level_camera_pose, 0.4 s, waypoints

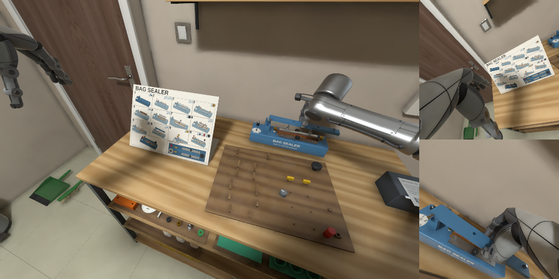R 411 411 597, 1 100 3, 40 -3 91, 24, tips 15 30 134, 25 70 135, 7 70 136, -11 47 60. L -373 153 356, 0 100 0, -6 0 -100, 104, tips 9 10 133, 25 -112 135, 6 -113 135, -11 -113 131. Base. Camera 567, 0 65 76, 100 0 0
R603603399501600503540497591024t500500500i500500500m500500500r500500500 L407538339500600500494500400104t500500500i500500500m500500500r500500500 B500500500

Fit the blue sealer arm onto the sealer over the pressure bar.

R603607407501600504535496594010t503528490i498487496m499485494
